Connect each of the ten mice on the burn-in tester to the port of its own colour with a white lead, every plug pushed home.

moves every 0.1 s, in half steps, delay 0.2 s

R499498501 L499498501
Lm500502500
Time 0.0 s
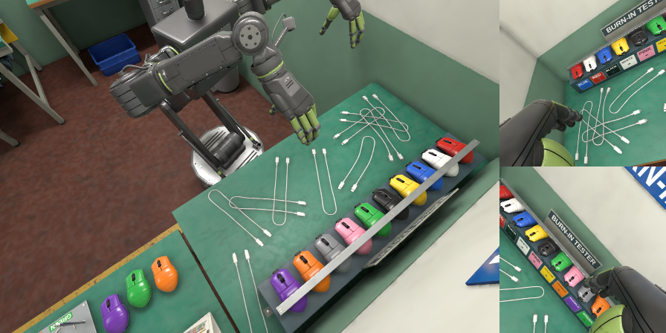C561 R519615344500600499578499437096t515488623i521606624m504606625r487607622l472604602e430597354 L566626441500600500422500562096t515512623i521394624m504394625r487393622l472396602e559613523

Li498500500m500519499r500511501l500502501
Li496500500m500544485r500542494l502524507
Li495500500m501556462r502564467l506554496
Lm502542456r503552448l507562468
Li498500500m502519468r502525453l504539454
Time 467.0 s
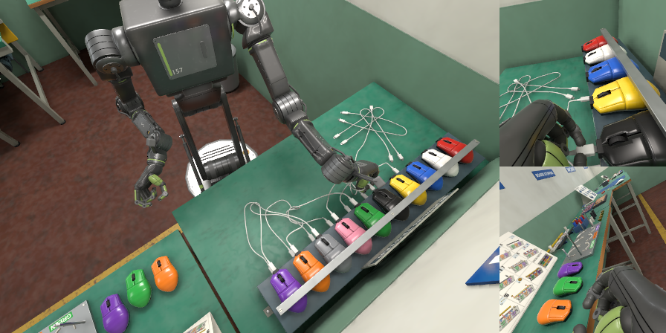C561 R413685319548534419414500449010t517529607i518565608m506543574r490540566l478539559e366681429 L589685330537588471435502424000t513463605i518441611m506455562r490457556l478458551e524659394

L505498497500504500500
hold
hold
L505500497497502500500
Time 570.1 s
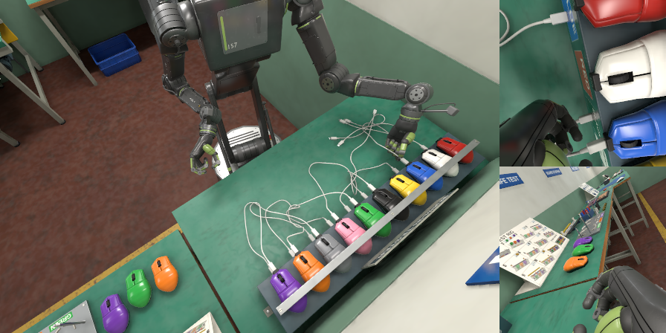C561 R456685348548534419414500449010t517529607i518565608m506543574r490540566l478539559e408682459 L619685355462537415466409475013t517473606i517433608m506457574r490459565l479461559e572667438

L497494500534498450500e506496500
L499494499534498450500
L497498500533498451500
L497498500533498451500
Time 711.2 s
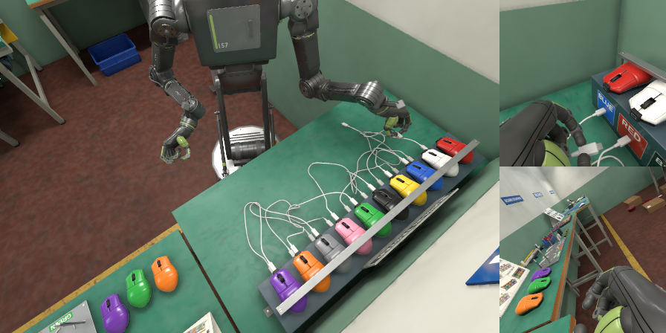C561 R425686358525534409404500473009t518529606i518564607m506543574r490540566l478539560e393679468 L626684379526585454413500451002t518466606i520443608m507455563r490457556l478458551e556684446

L512504487t502493497i500508495
Lt501494498i500507496
L497498500
Lt500493497
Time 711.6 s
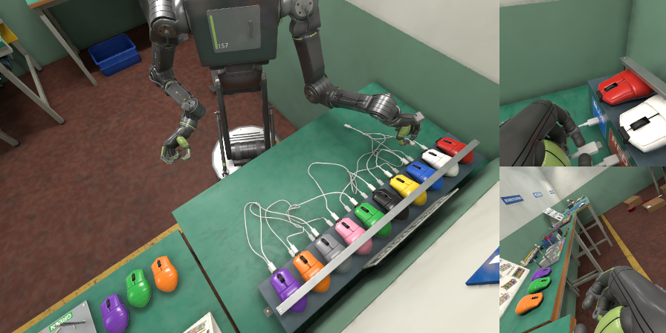C561 R425686358525534409404500473009t518529606i518564607m506543574r490540566l478539560e393679468 L633686373531585457419499441003t519466607i518443608m507455563r490457556l478458551e559681437

L500498500500502500500
L509498492503508500500
L519496482504514498500
L519496479503512500500
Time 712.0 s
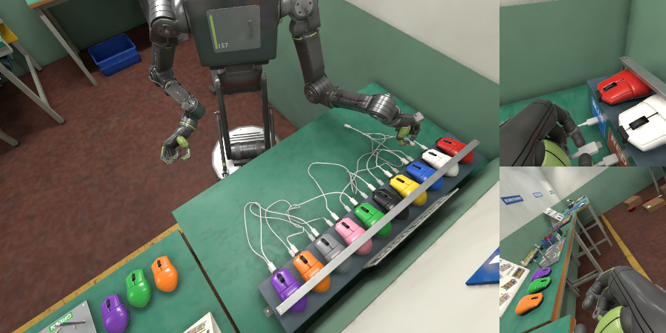C561 R425686358525534409404500473009t518529606i518564607m506543574r490540566l478539560e393679468 L633686373530585457419499442003t519466607i518443608m507455563r490457556l478458551e559681437

L515496484
L508496488
L504496493
L503498494
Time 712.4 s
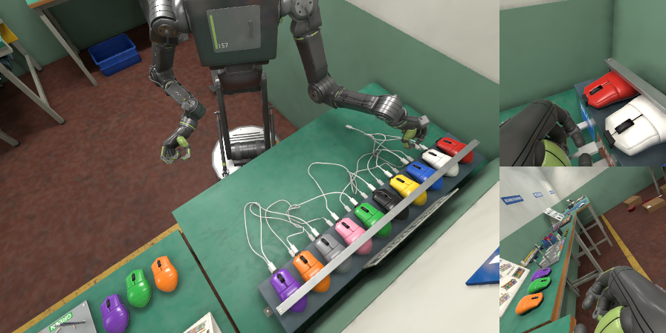C561 R425686358525534409404500473009t518529606i518564607m506543574r490540566l478539560e393679468 L637686369527586457415501448003t519466607i518443608m507455563r490457556l478458551e563679435

L504498496
L503498497
Lt501492497i502509495
Lt501490496i502510494
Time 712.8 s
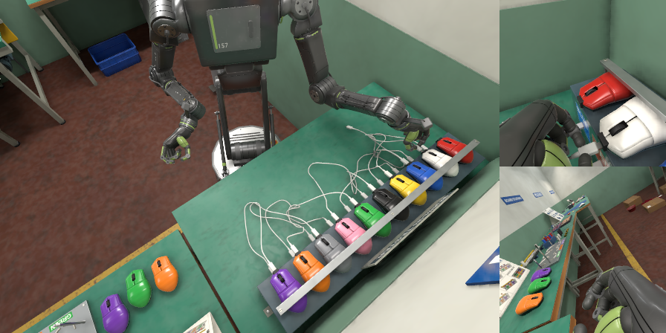C561 R425686358525534409404500473009t518529606i518564607m506543574r490540566l478539560e393679468 L638686367527586457415501448003t518466607i518443608m507455563r490457556l478458551e564678434

Lt502489495i503511493
Lt502487494i503512492
Lt502486493i501514491
Li498514491
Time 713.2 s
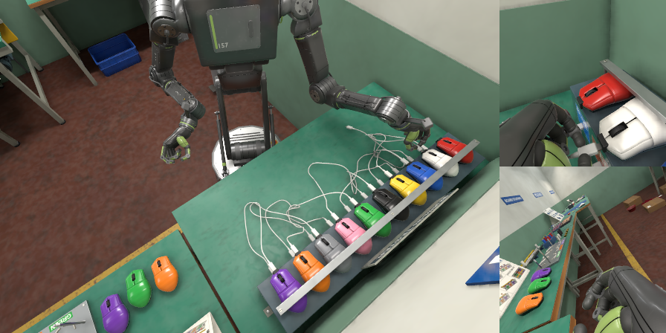C561 R425686358525534409404500473009t518529606i518564607m506543574r490540566l478539560e393679468 L638686367527586457415501448002t518466607i520443608m507455563r490457556l478458551e564678434

Lt504486493
Lt504487493i500513491
L500498500
Lt503485492
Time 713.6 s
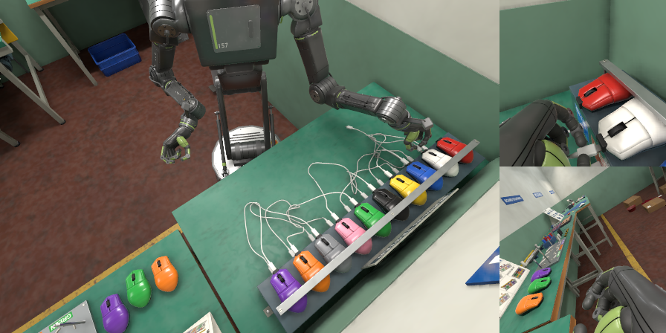C561 R425686358525534409404500473009t518529606i518564607m506543574r490540566l478539560e393679468 L638686367527586456415501448002t517466607i519443608m507455563r490457556l478458551e564678434

hold
hold
L500498503
L497496506
L496496507t502487493i502511493
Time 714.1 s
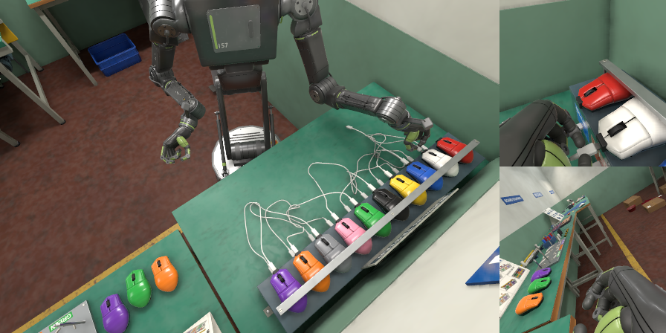C561 R425686358525534409404500473009t518529606i518564607m506543574r490540566l478539560e393679468 L638686367527586456414501448003t518466607i518443608m507455563r490457556l478458551e564678434

Lt501492496i501507496
L499498504t501493496
hold
Li501506497
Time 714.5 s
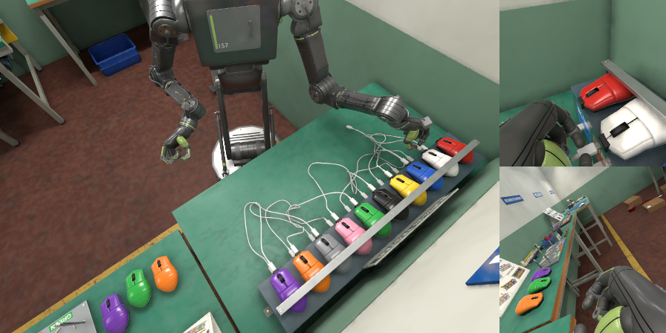C561 R425686358525534409404500473009t518529606i518564607m506543574r490540566l478539560e393679468 L638686368527586456415501448003t519467607i518443608m507455563r490457556l478458551e563678434

hold
hold
hold
hold
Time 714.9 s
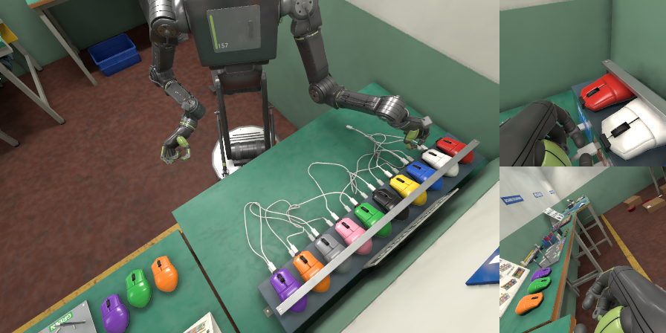C561 R425686358525534409404500473009t518529606i518564607m506543574r490540566l478539560e393679468 L638686368527586456415501448003t519467607i518443608m507455563r490457556l478458551e563678434

hold
L499494501503500500500
L499494499506500503500
L500496497
L503496497
L503496497
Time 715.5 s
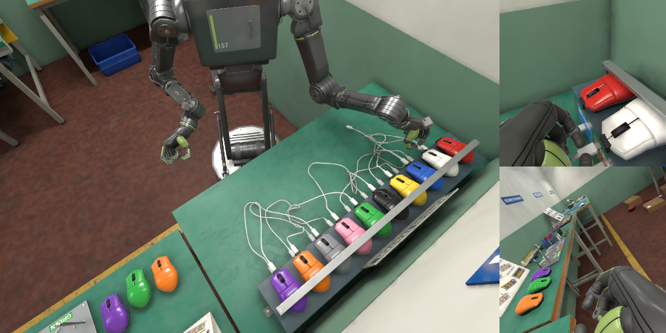C561 R425686358525534409404500473009t518529606i518564607m506543574r490540566l478539560e393679468 L638685368526587458415501448003t519467607i518443608m507455563r490457556l478458551e564677433

L503496494
hold
Lt500491496i502508496
Lt501490495i502509495
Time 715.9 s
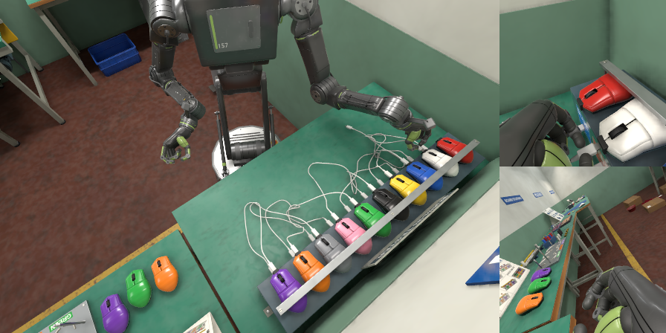C561 R425686358525534409404500473009t518529606i518564607m506543574r490540566l478539560e393679468 L639685367526587459415501448003t519467607i518443608m507455563r490457556l478458551e565677432

Lt501488494i502510494
Lt502487493i502512493
Lt502486492i502513492
Lt502488494i502510494
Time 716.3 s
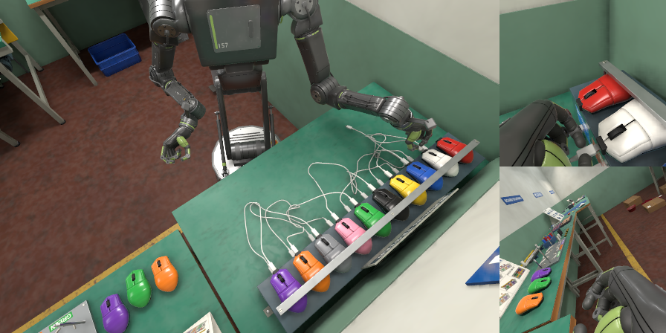C561 R425686358525534409404500473009t518529606i518564607m506543574r490540566l478539560e393679468 L639685367526587459415501448002t518467607i519443608m507455563r490457556l478458551e565677432

L499498501
L493498510t501486493i502512493
L487498521t501489494i502510494
L483498525t501493496i501506496
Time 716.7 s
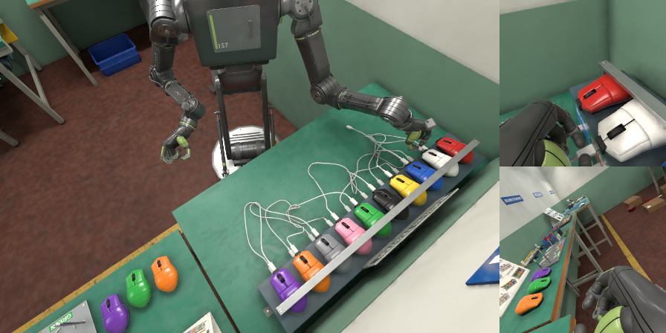C561 R425686358525534409404500473009t518529606i518564607m506543574r490540566l478539560e393679468 L639685367526587459415501448003t518467607i519443608m507455563r490457556l478458551e565677432

L484496521
hold
L497498503i501506497
hold
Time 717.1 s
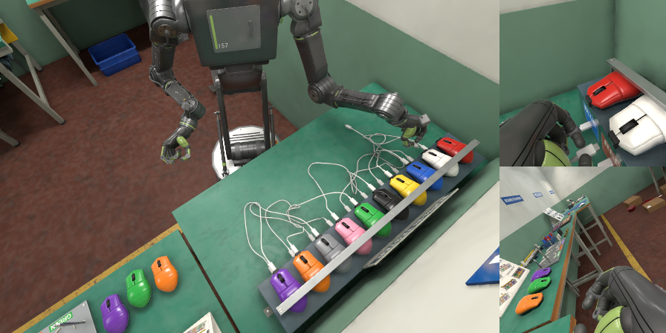C561 R425686358525534409404500473009t518529606i518564607m506543574r490540566l478539560e393679468 L636685371526587459415501448003t518467607i518443608m507455563r490457556l478458551e563679436

L499498501
L497494503
L496486504
L489478512499500501500e504498504
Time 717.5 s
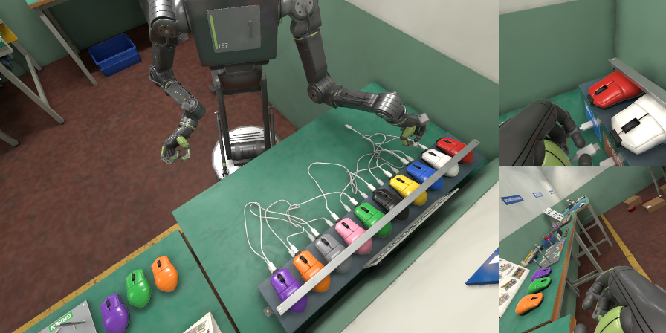C561 R425686358525534409404500473009t518529606i518564607m506543574r490540566l478539560e393679468 L636685372526587459415501448003t518467607i518443608m507455563r490457556l478458551e562679436

L480468528e501504514
L470466546500498500500e493510523
L465474560t501492496e486516533
L471488568500496500500t501491495i502508496e483520543
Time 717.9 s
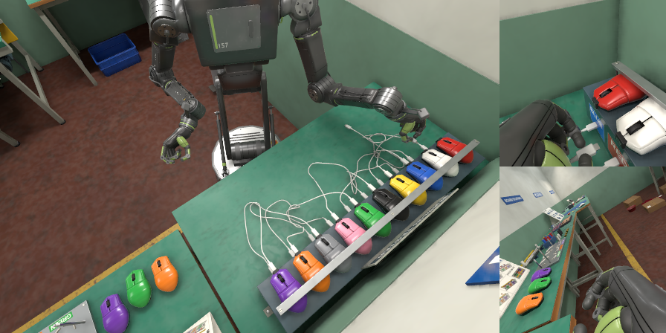C561 R425686358525534409404500473009t518529606i518564607m506543574r490540566l478539560e393679468 L633681375526587458414500448003t518467607i518443608m507455563r490457556l478458551e563679437

L488512570500490500500t501489494i502509495e479518548
L504532565500486500500e479516548
L516544557500486500500t501492496i501506496
L520548553500486500500
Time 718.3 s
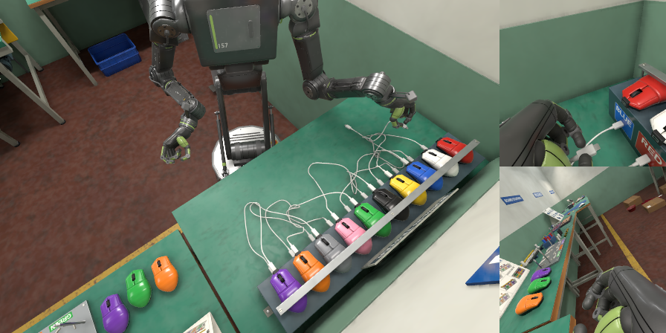C561 R425686358525534409404500473009t518529606i518564607m506543574r490540566l478539560e393679468 L628679389527587459417500445003t518467607i519443608m507455563r490457556l478458551e559683446

L522548547499488499500e493506544
L522546541499488499500i500506497e507502552
L522546536500490500500e506500541
L520546529500492500500e497502527
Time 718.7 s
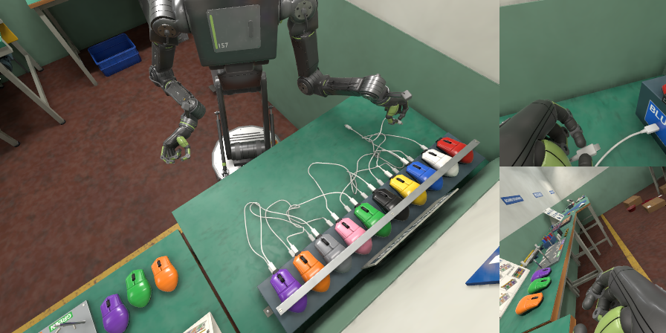C561 R425686358525534409404500473009t518529606i518564607m506543574r490540566l478539560e393679468 L632690400531587461423500437003t519467607i520443608m507455563r490457556l478458551e555686456

L519544517499494499500e495502514
L520542507500496500500
L520538499
L517532493
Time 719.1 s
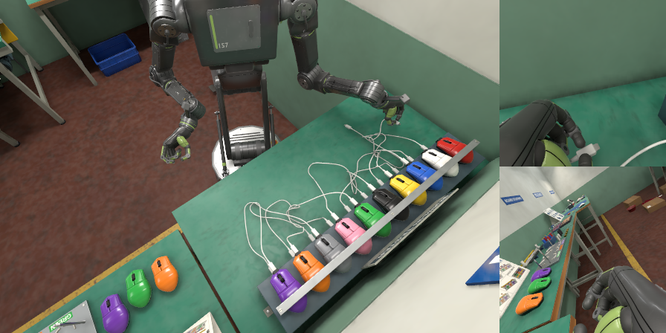C561 R425686358525534409404500473009t518529606i518564607m506543574r490540566l478539560e393679468 L636699406534586463427500432003t519467607i518443608m507455563r490457556l478458551e555686463

L514526491
L512520489
L511514491
L509512490
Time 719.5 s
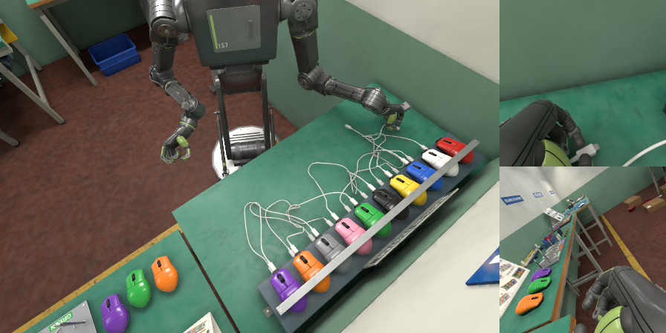C561 R425686358525534409404500473009t518529606i518564607m506543574r490540566l478539560e393679468 L641708406534587464428500431003t519467607i518443608m507455563r490457556l478458551e556686462

L508508491
L505504494
hold
L500502497i501507496
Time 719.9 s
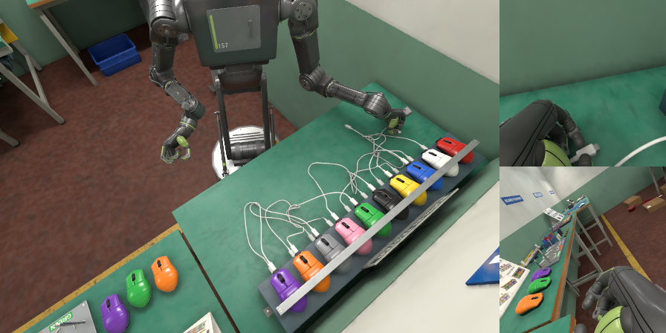C561 R425686358525534409404500473009t518529606i518564607m506543574r490540566l478539560e393679468 L644711403534587464428500431003t519467607i518443608m507455563r490457556l478458551e557685460

Lt501490495i502508495
Lt501488494i502510494
Lt501492496i501507496
Lt500498499i500502499
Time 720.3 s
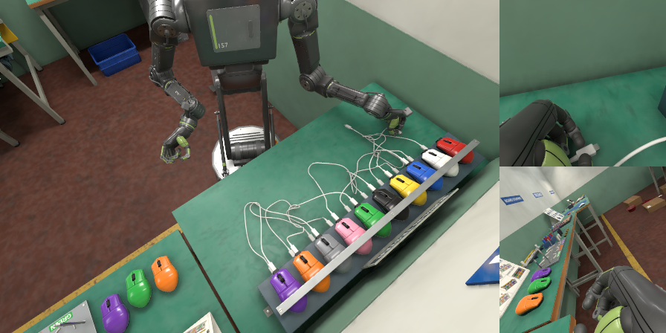C561 R425686358525534409404500473009t518529606i518564607m506543574r490540566l478539560e393679468 L644711403534587464428500431003t519467607i518443608m507455563r490457556l478458551e557685459

Lt500502500i500499500
Lt500504501i499496500
Lt500507501i499492500m500500501r500501501l500500501
Lt499507501i499492500m500501505r500502504l501502503
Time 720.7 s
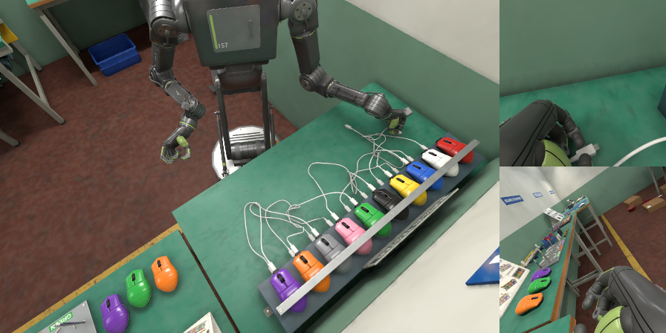C561 R425686358525534409404500473009t518529606i518564607m506543574r490540566l478539560e393679468 L644711403534587464428500431003t518467607i518443608m507455563r490457556l478458551e557685459

Lt499503499i499496500m500501506r500501503l501503504
Lt499499499i500499500m500500506r500501506l500501503
Lt500497499m500500506l500500502
Lm500500505r500500502l500500502
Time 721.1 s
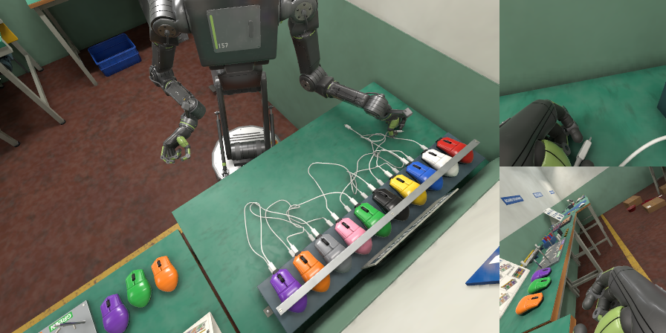C561 R425686358525534409404500473009t518529606i518564607m506543574r490540566l478539560e393679468 L644712403534587464428500431014t518474607i517435608m507456567r490459559l478460554e557685459

Lt500499500r500500502
Lm499500502r500500502l501500502
L499498501
Lr500500502l501500502
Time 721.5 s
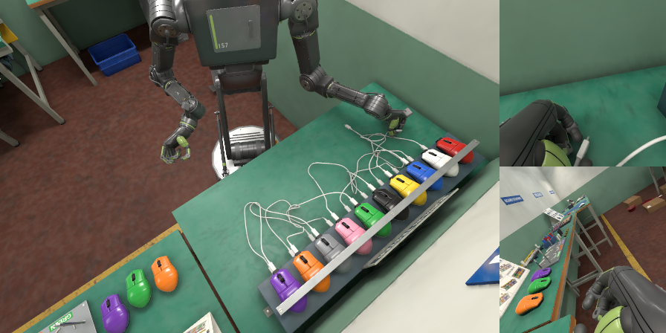C561 R425686358525534409404500473009t518529606i518564607m506543574r490540566l478539560e393679468 L644712403534587464428500431011t518472606i518435608m507456573r490459563l478460556e557685459

Ll500500502
Lr500501501
Lr500501501l500500501
L499498499500490500500
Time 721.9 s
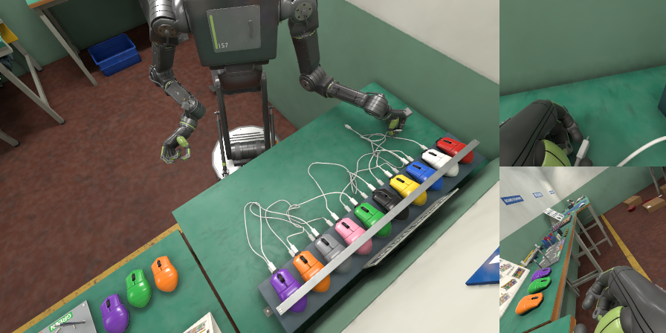C561 R425686358525534409404500473009t518529606i518564607m506543574r490540566l478539560e393679468 L644712403534587464428500431011t518472607i518435608m506456574r490459565l479460558e557685459

L497498497501476499500
L496498496501470499500
L497498497499468499500
L496500499499468499500e503492460
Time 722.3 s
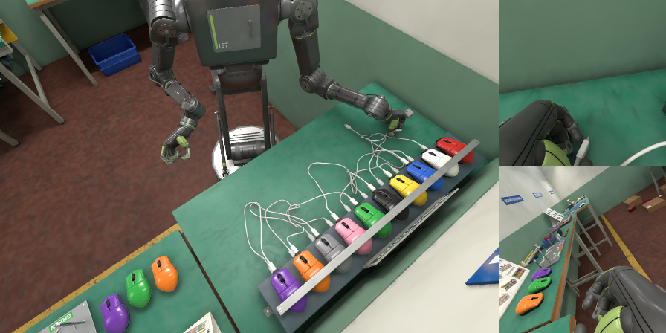C561 R425686358525534409404500473009t518529606i518564607m506543574r490540566l478539560e393679468 L644712403537587467434500425011t518471607i518435608m506456574r490460566l478461559e557685456

L496500499500468500500
L499500499500468500500
L497500497500468500500
L496498499501478499500
